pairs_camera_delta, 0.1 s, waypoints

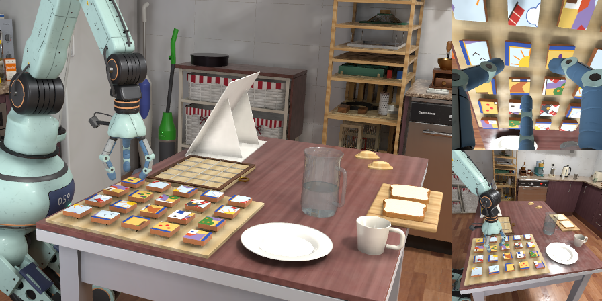R -240 51 1395, -4 96 27, 75 -15 65, 64, tips 0 -41 147, 34 20 147, -34 20 147. Base. Camera 527, 4 -96 -26

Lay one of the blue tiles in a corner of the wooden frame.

position x=-6 y=+48 z=-2 rotation rx=-0.8 ry=+2.8 rz=+1.0 grip=+1 thumb thumb_x=+0 thumb_y=-1 thumb_z=+0 index index_x=+1 index_y=+0 index_z=+0 middle middle_x=-1 middle_y=+0 middle_z=+0 | base forward=+0 left=+0 turn_left=+0.0
